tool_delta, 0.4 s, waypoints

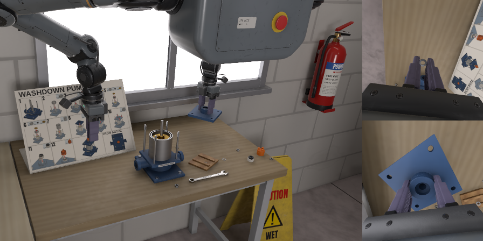R 168 661 1552, 0 100 0, 70 0 -72, 44. L -238 582 1077, 0 100 0, -48 0 88, 14. Base. Camera 1570, 4 42 91, 100 -9 0

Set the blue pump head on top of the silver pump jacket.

R373533409500499531486 L499501499500500500497
